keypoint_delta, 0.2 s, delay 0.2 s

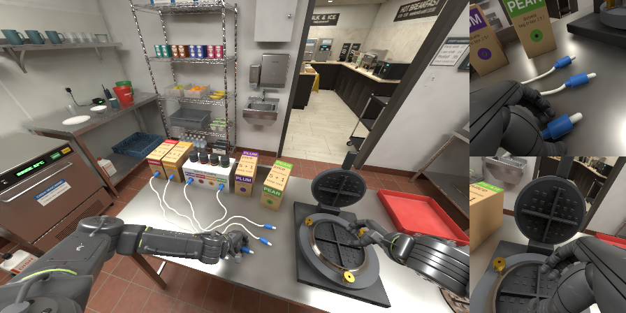R 353 479 232, -32 92 22, 56 0 83, 32, tips 13 17 104, 19 62 106, 5 62 105, -8 34 55, -17 33 50. L 34 668 275, 36 92 -14, -35 0 -94, 32, tips 13 -17 104, 20 -62 105, 5 -61 104, -8 -34 55, -18 -33 50. Base. Camera 682, 0 60 80, 100 0 0

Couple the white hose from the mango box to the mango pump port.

R500500500t499499500m500500500r500500500l500500500 L500502500506499515494500485t500489500i500511500m500509501r500501500l501500500 B500500500
